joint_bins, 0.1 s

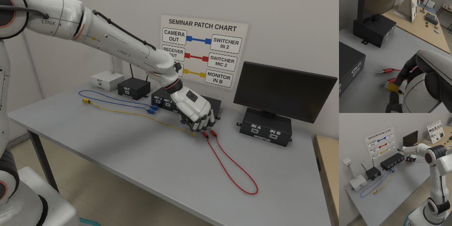R joints 15 13 106 -59 53 87, 632 -248 33, 21 3 -98, 12 -99 0, 6, tips 25 48 154, 25 86 157, 9 64 90, -15 61 81, -31 59 73. Torso joints 271. Base. Camera 41 -487 467, 73 45 -51, 56 -83 6

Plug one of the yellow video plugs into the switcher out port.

126 134 122 126 129 133 0 128 128 128 128 128 128 128 128 128 128 128 128 128 128 128 128 128 128 128
